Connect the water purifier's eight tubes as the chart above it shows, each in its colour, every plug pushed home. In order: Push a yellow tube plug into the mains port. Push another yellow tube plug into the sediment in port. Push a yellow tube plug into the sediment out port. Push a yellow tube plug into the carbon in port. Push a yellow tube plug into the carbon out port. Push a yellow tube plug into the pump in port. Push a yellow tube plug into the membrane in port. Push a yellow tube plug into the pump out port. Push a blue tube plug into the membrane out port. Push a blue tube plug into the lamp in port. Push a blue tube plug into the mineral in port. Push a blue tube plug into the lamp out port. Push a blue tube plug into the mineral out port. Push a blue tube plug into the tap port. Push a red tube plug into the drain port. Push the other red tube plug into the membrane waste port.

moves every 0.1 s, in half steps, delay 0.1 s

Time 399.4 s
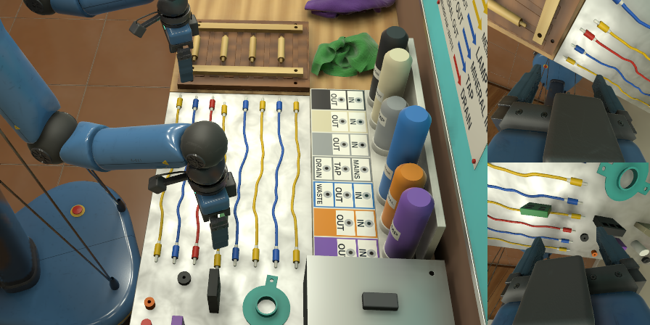C553 R481749405500600500530500405094e410716431 L460749512500600500531500405094e386712533

hold
B502498496
B507493487
B515486474
B521479462
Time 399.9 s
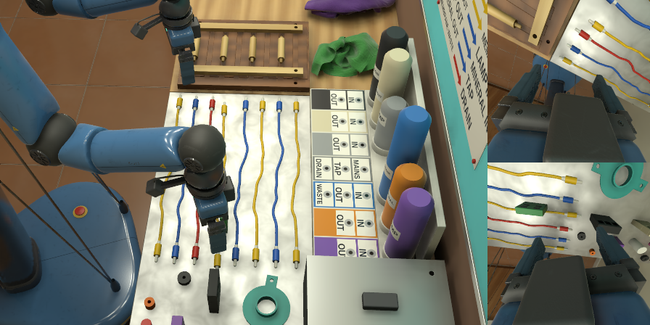C553 R481748401501600500528500404094e410716429 L462749509501600500528499404094e388712532

B526473453
B529470447
B530468444
B530468444
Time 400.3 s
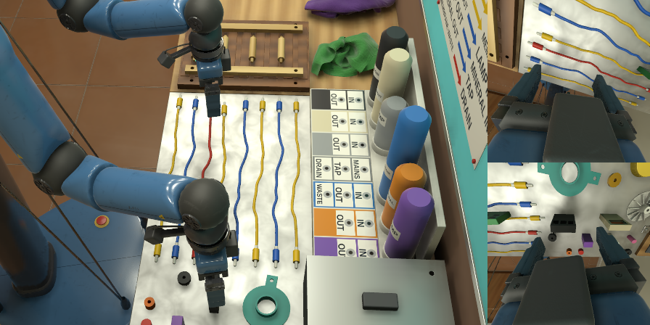C553 R482749372500600500513500401094e416716413 L480749482500600500513500401094e408712518

B528470447
B524475453
B519480462
B514486473
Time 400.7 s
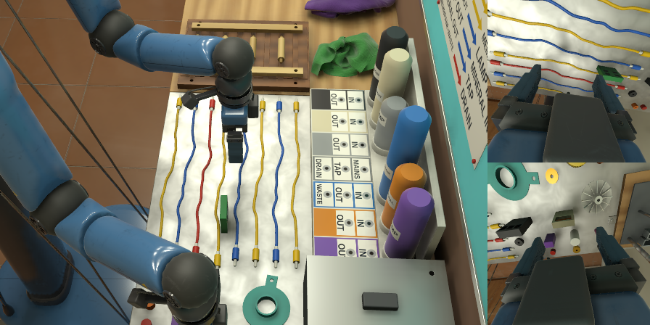C553 R478749343500600500497500400094e419716393 L493749452500600500497500400094e428712498

B508493486
hold
hold
hold
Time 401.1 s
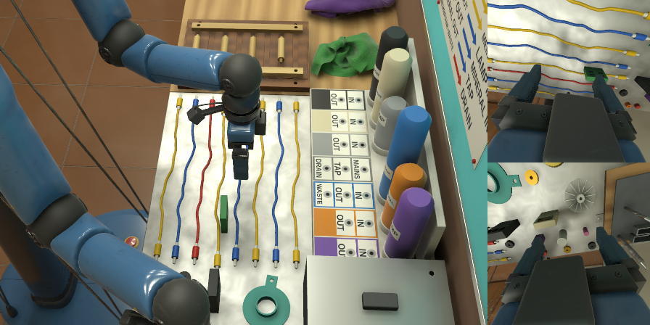C553 R476749337500600500494500400094e419716387 L495749445500600500494500400094e434712491

hold
hold
hold
R515502519493490500490 L511500517502510499490 B500500500
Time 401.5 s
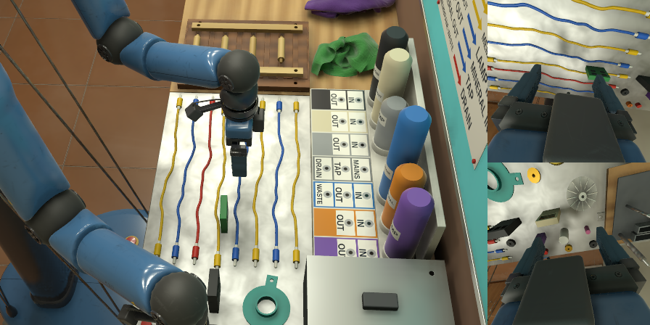C553 R476749338500600500494500400094e419716388 L495749446500600500494500400094e433712492

R530498545484480498473 L520500542503520498473
R542498568485472503500 L527502563505528497500
R551500581485464510460 L535502575508534497460
R558504584485460514460 L542504578512538500460
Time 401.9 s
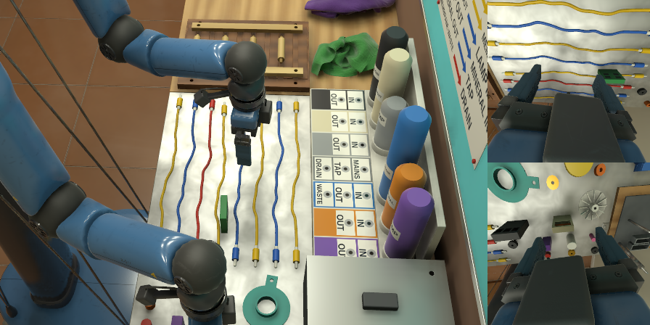C553 R483749349499600490511490401084e418717393 L500749456502600503477503403089e434713494

R562508584487460516460 L543506577517542501460
R562510584487458516466 L543510577522544505462
R560510585486456519476 L543510577525544510472
R559512586487458523500 L542512578528544517500
